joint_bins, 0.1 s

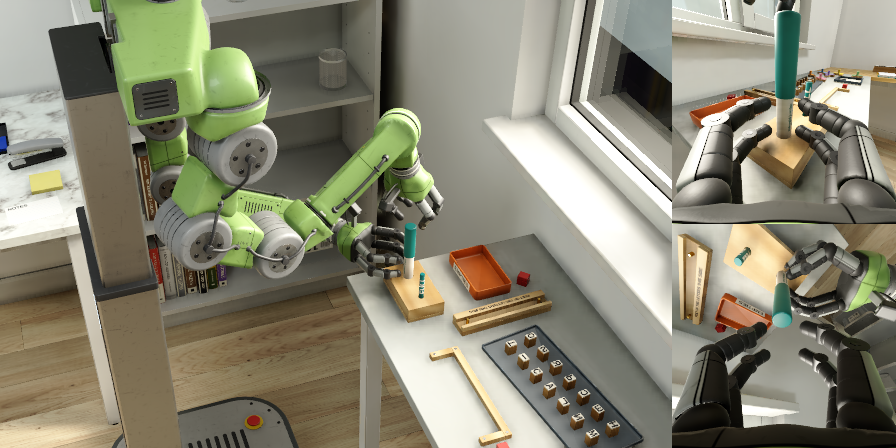R joints -15 -30 75 78 140 131 24, 474 -60 190, 27 21 -94, -60 80 0, 35, tips 18 -26 147, 18 25 147, -18 25 147, -18 -25 147. L joints -12 -19 9 82 123 -54 -12, 449 -56 70, 57 -82 0, -82 -57 0, 29, tips 18 23 147, 18 -22 147, -18 -22 147, -18 22 147. Torso joints 726. Base. Camera -183 -1490 1382, 25 75 -61, 95 -33 -1

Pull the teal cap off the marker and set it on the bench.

128 128 125 129 130 125 130 72 128 128 128 128 128 128 128 128 128 128 128 128 126 130 127 126 129 130 126 60 128 128 128 128 128 128 128 128 128 128 128 128 128 128 128 128
